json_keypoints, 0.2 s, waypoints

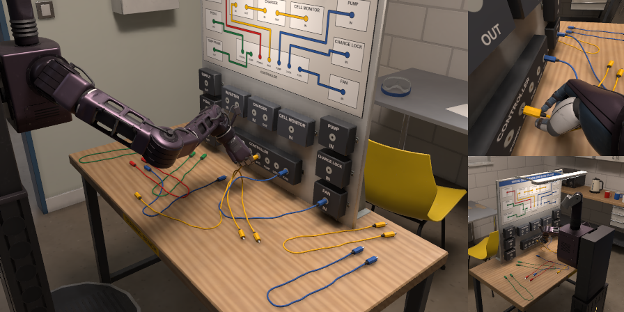R 587 -303 899, 61 28 -74, -4 -93 -37, 6, tips 12 27 104, 13 54 106, 6 36 61, -9 34 53, -18 33 48. Base. Camera -247 -1316 1568, 54 71 -45, 80 -61 0
{"arm": {"points": [514.1, -336.3, 988.6, 587.8, -291.4, 904.2, 586.9, -315.2, 894.6], "thumb": [12.3, 26.9, 104.4], "index": [12.7, 53.7, 105.7], "middle": [5.6, 36.5, 60.6], "ring": [-8.7, 34.3, 52.8], "little": [-17.9, 33.0, 48.1]}, "base": [0.0, 0.0, 0.000]}

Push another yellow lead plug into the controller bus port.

{"arm": {"points": [510.2, -337.0, 987.5, 584.0, -287.8, 904.9, 582.9, -319.7, 892.1], "thumb": [12.5, 20.6, 104.3], "index": [12.2, 58.2, 105.0], "middle": [5.5, 35.8, 61.4], "ring": [-8.7, 34.2, 54.6], "little": [-17.2, 32.7, 49.6]}, "base": [-0.2, 0.0, -0.001]}
